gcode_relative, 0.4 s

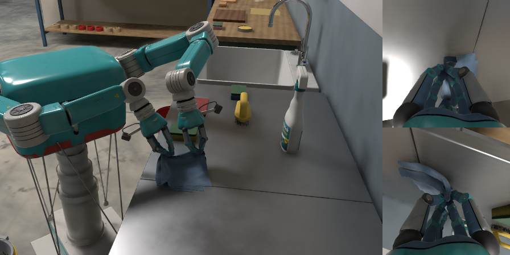R 520 135 49, 51 26 -82, -28 95 12, 0, tips 0 -6 122, 9 0 123, 0 4 126, -4 0 124. L 566 209 53, 40 3 -92, 89 25 39, 0, tips 0 6 123, 8 0 126, 0 -7 123, -8 0 122. Camera 1265 -362 653, -68 53 -50, 60 80 2

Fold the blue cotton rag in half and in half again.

T1 G91 G1 X-33.4 Y20.1 Z-25.0 A-2.1 B-4.1 C-1.2 S0.0
T2 G91 G1 X-33.6 Y20.1 Z-27.1 A-2.3 B-4.1 C-0.4 S0.0
